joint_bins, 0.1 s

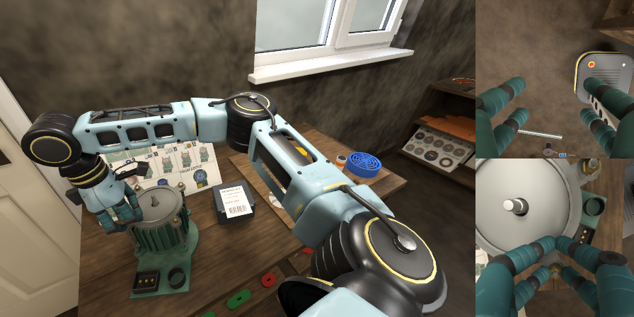R joints 100 29 -93 91 98 -102 -93, 476 -125 189, -7 -15 -99, -91 42 0, 0, tips 18 -6 131, 19 7 130, -19 14 130, -19 -12 131. L joints 129 102 -101 128 -79 115 -60, 303 401 241, 0 0 -100, 0 -100 0, 56, tips 19 36 131, 19 -36 131, -19 -37 131, -19 36 131. Torso joints 620. Base. Head -49 37. Camera 110 -64 574, 52 -60 -61, -76 -65 0

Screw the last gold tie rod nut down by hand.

128 130 128 127 134 131 170 0 128 128 128 128 128 128 128 128 128 128 128 128 128 128 128 128 128 128 128 128 128 128 128 128 128 128 128 128 128 128 128 128 128 128 128 128 128 128
